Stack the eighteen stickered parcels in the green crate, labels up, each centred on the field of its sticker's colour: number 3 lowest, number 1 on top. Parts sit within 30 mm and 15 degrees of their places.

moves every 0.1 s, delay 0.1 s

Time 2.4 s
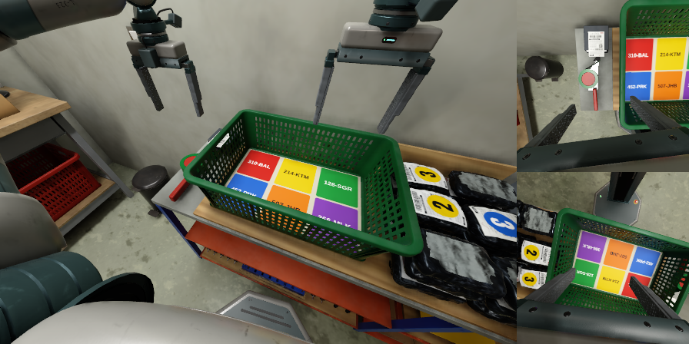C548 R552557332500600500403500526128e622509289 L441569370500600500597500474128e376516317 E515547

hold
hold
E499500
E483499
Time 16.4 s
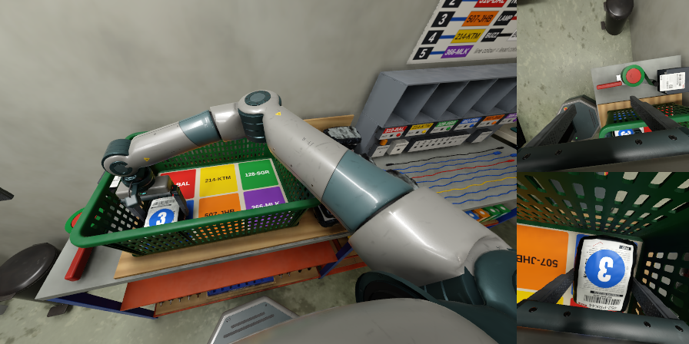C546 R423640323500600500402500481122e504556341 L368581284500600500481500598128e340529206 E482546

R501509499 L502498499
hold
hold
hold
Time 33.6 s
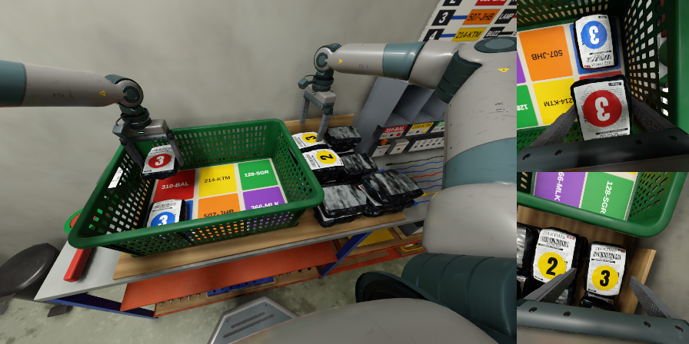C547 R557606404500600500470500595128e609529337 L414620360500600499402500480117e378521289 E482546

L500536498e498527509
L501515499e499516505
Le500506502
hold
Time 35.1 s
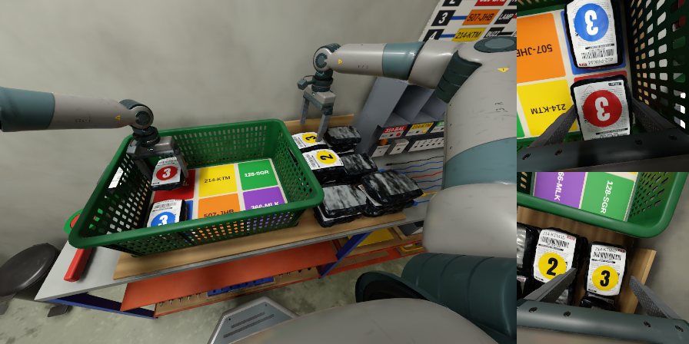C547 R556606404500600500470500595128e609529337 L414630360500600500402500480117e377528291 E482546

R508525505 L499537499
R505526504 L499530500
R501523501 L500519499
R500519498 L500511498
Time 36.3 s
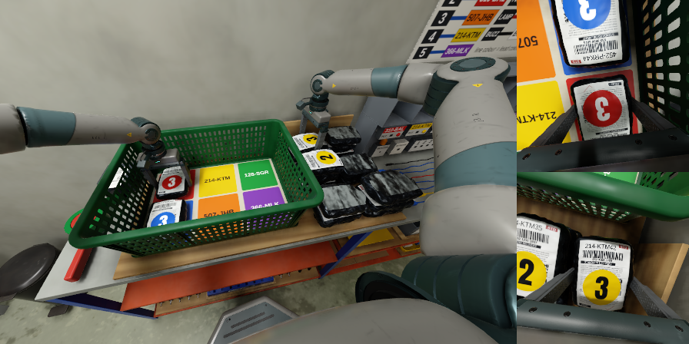C547 R559625406500600500472500596128e609537340 L414644360500600500402500480117e378536294 E482546

R500498499500500500460 L499500499500500500512
R500498499500500500460
R499498499500500500460
R499498499500500500490
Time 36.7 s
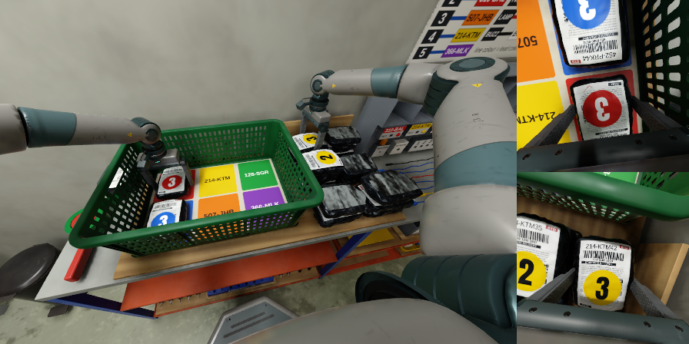C547 R559625406500600500472500596122e609537340 L414644360500600499402500480128e378536294 E482546

R499494499500500500490 L500495499
R499476499500500500490 L500477499
R499453499 L500455499
R499434498 L499436498
R497427496501502500500 L500430497
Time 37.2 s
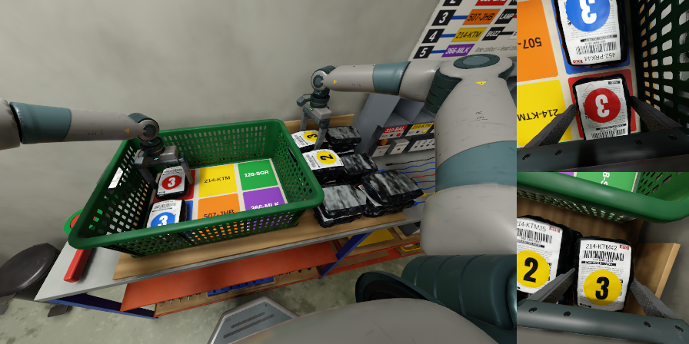C547 R559616406500600500472500596122e609533338 L414635360500600500402500480128e377530291 E482546

R489430494500505500500e490470496 L499429498
R478436491500510500500e483469500 L499430498e505466489
R465453487500515500500e478473503 L498430497500501500500
R456469483500520500500e475479506 L495431492500504500500
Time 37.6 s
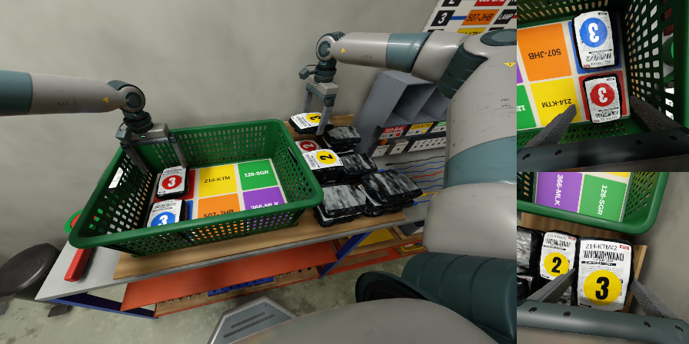C547 R555594405500600500479500598122e606523337 L414612360500600500402500480128e377517286 E482546

R450484481500523500500e473485508 L490436482500510500500
R448492480500524500500e470488510 L484446472500515500500
R447496480500524500500e469489510 L479461464500520500500
R447498480500524500500e467489509 L475476459499523500500
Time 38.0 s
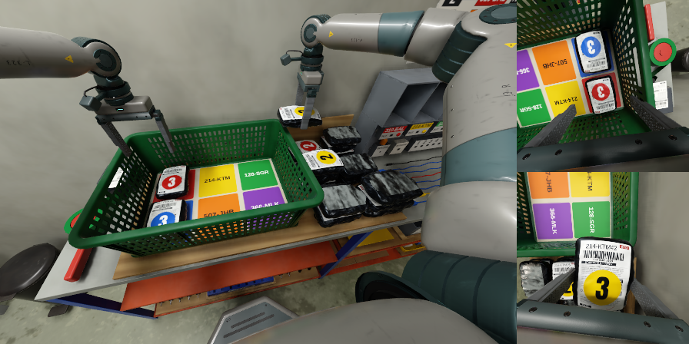C547 R538589399500600500505500600122e598517339 L411591355500600501400500492128e372508276 E482546

R447498480500524500500 L474488457499524500500
R448498480500524501500 L475493457499524500500
R448497480500524501500 L475495458499524500500
R448497480500524501500 L475494458500524500500
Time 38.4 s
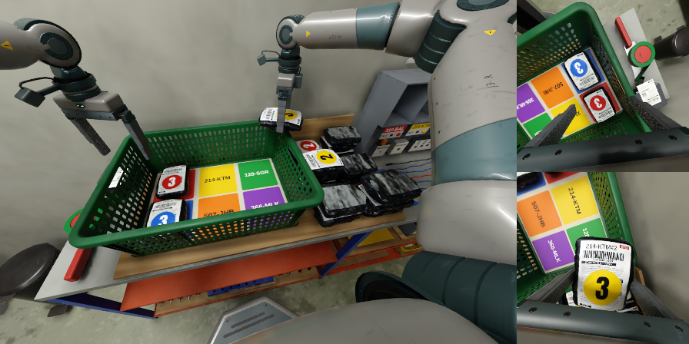C547 R521589393501600500533500594122e587513342 L402586341500600500402500520128e362508263 E482546

R448498480500524500500e459489506 L475495457499524500500
R448498480500524500500e457489505 L475495457500524500500
R448498481501524500500e456488503 L475495457499524500500
R449498481501524500500e456491502 L475495457499524500500
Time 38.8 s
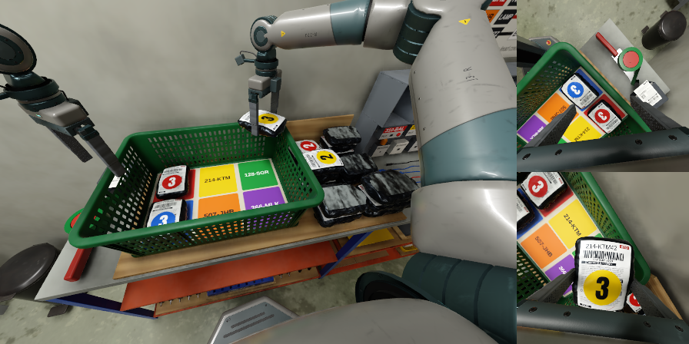C547 R503589387501600500559500581122e574509343 L394585327500600500412500547128e353512249 E482546

R449498481501524501500e455491501 L475495457499524500500
R449498481500523501500 L476495458500524500500
R449498480500523501500 L476494458500524500500
R449498480500524500500 L477495458499524501500
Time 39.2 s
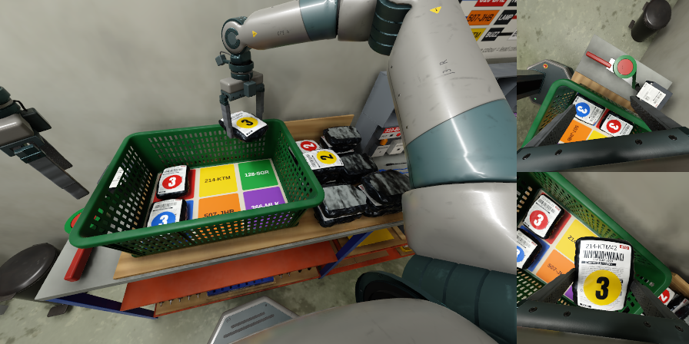C546 R486589381500600500579500561122e559506343 L385584313500600501429500570128e346517235 E482546

R449498481500524500500 L476494458499524501500e486517460
R450500481500524500500 L476495458499524501500e488517460
R452509482501523501500 L476495457499524500500e489519459
R456522483501521501500 L477495458499524500500e491520461
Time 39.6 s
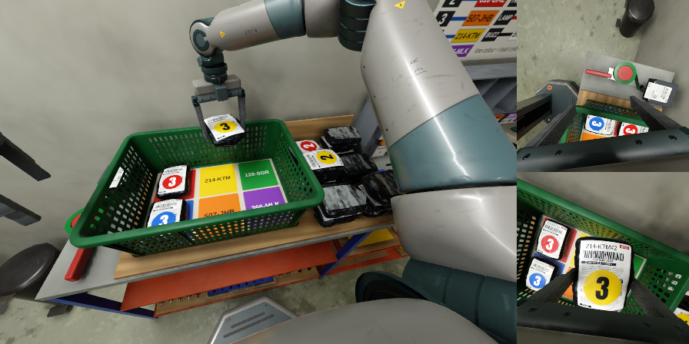C546 R468589375501600499593499537122e543505342 L377582299500600501451499587128e341523220 E482546

R468541487501515501500 L477494458499523500500
R481555492500509501500 L479495461499522500500
R493564497 L486496473499515501500
R499567499500502500500e486536512 L494497486
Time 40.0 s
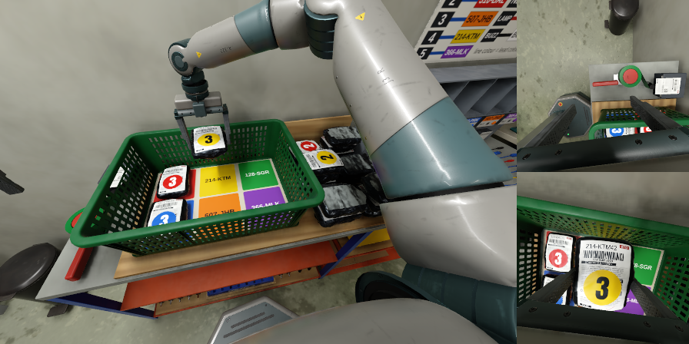C546 R458603371500600500598500520122e534512344 L369581286501600500477500597128e339531207 E482546

R502568499e486536511
R502565499e486536509
R501545499e491526506 L501499499500500500500
R501522499
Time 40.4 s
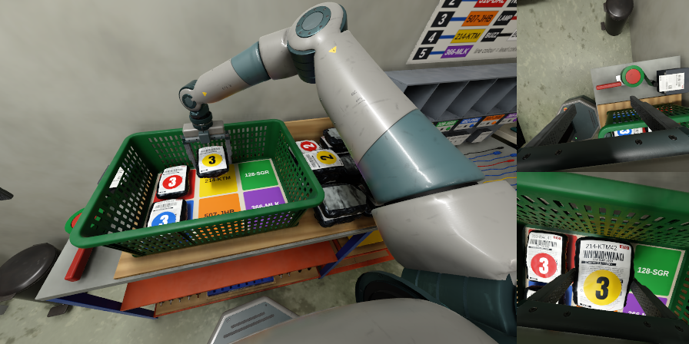C546 R457627371501600499598499519122e530524347 L368581284500600500480500598128e339532206 E482546

R501504499
hold
hold
L501499499
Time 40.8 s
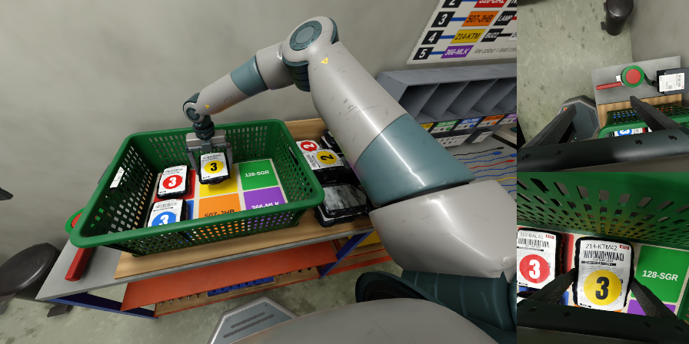C546 R457630371501600500598500519122e530525347 L368581284500600500480500598128e339532206 E482546

hold
hold
R503497499 L502499499
L503499499
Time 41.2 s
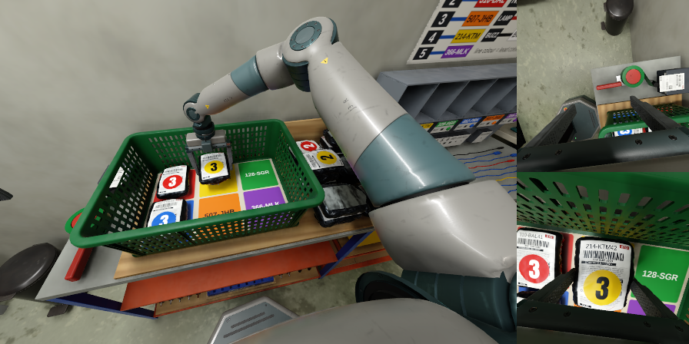C546 R457630371501600500598499519122e530525347 L368581284500600500480500598128e339532206 E482546

hold
hold
hold
hold
R501511501
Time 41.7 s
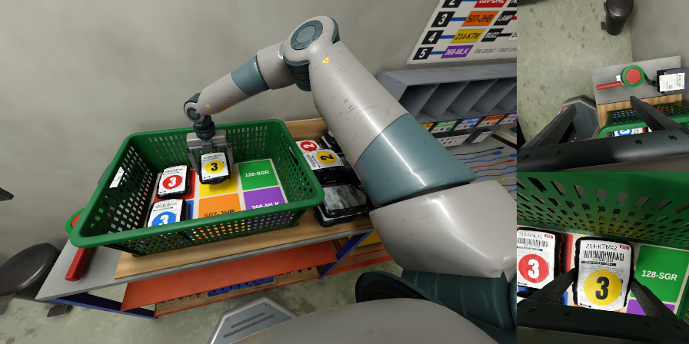C546 R458630371501600500598499519122e530524347 L368581284500600500480500598128e339532206 E482546

R501524502e500527507
R501531502e500535509
R501529501e499530507
R501522501e497519503
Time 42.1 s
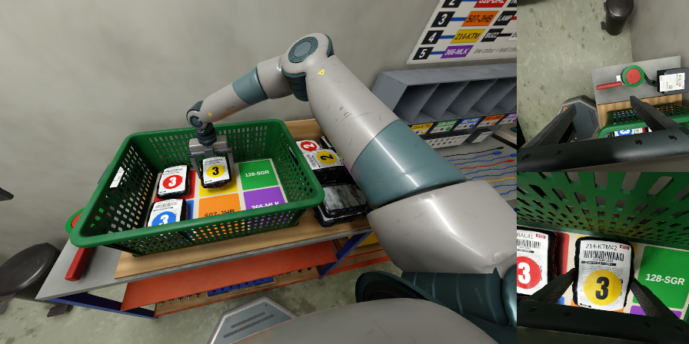C546 R458639372501600499598499519122e530533349 L368581284500600500480500598128e339532206 E482546

R501516500
R501509499
hold
hold
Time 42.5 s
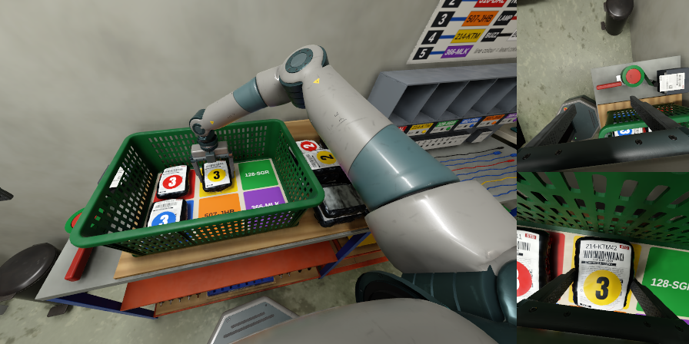C546 R457644372500600500598500519122e529536350 L368581284500600500480500598128e339532206 E482546

hold
R502502499500500500510
hold
hold
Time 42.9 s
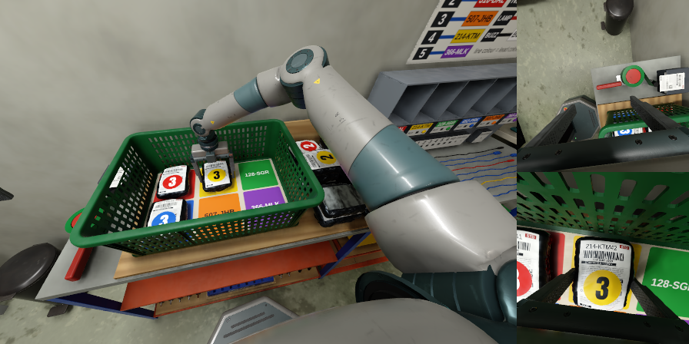C546 R458644372500600499598500519128e530536350 L368581284500600500480500598128e339532206 E482546

hold
R501487499
R501467499
R501447499
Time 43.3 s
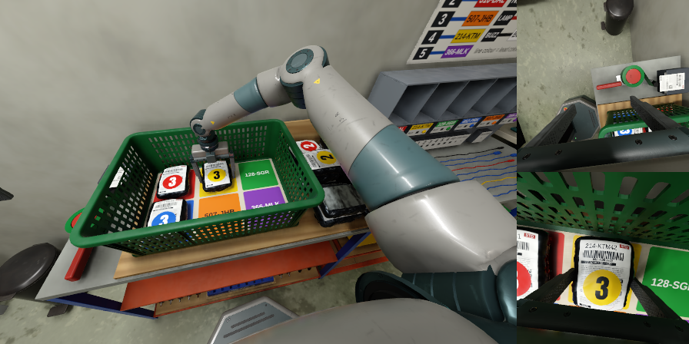C546 R458641372500600500598500519128e530534350 L368581284500600500480500598128e339532206 E482546

R501435500
R501431499
R501430499
R503431499500499500500
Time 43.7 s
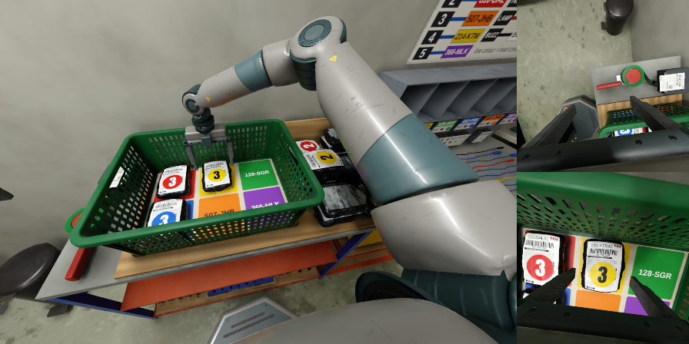C546 R457619372500600500598500519128e534521347 L368581284500600500480500598128e339532206 E482546

R505431499500498500500
R513435499500495500500
R526441499500490500500e524471492
R539454499499484500500e536477495
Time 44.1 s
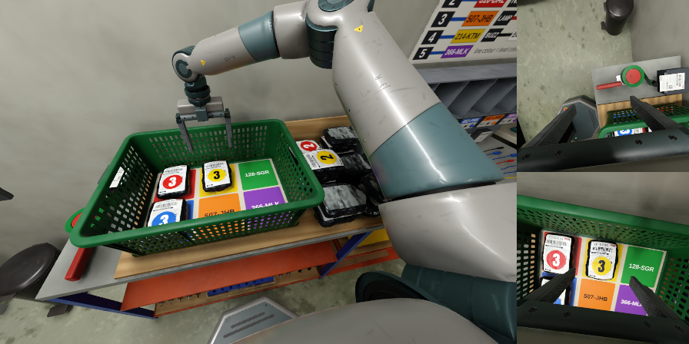C546 R461597372500600500597500524128e540510344 L368581284500600500480500598128e339532206 E482546

R550471500499480499500
R555486500500478499500
R557496500500477500500
R557499500500476500500
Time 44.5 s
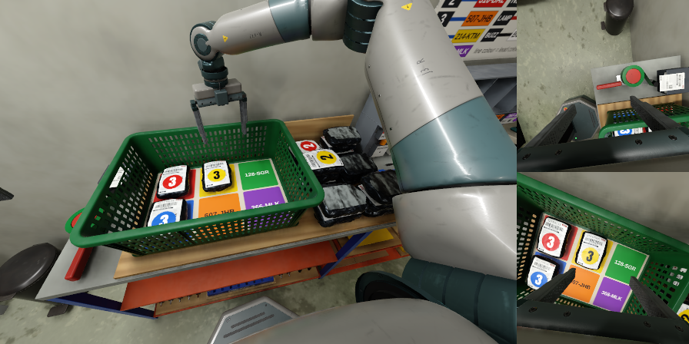C546 R478590372500600501588500547128e557506343 L368581284500600500480500598128e339532206 E482546

R557501500499476500500
R557501499499476499500
R557501499500477499500
R557501499500477500500e550508493
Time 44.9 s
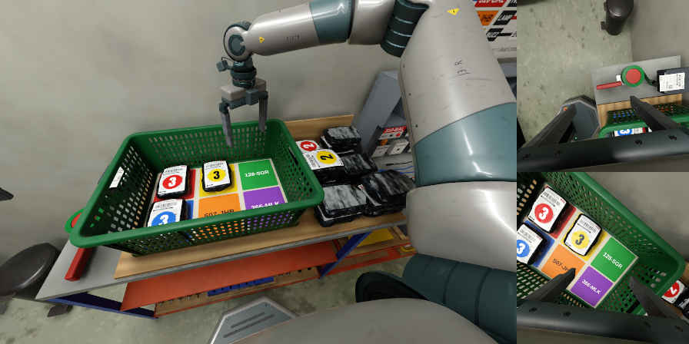C546 R496590372500600500571500570128e576509343 L368581284500600500480500598128e339532206 E482546

R557501500500477500500
R557501500499477500500
R557501500500477499500
R557501499500477499500
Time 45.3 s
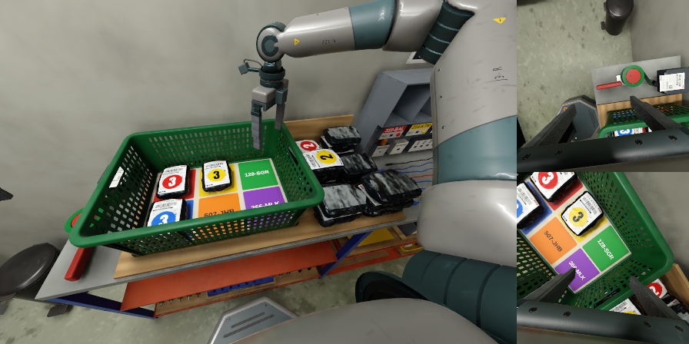C546 R515590372500600500550500587128e593512339 L368580284500600500480500598128e339532206 E482546

R557501499500476499500e547514485
R557501499499476500500e546514483
R557501499499476500500
R557501500500477500500
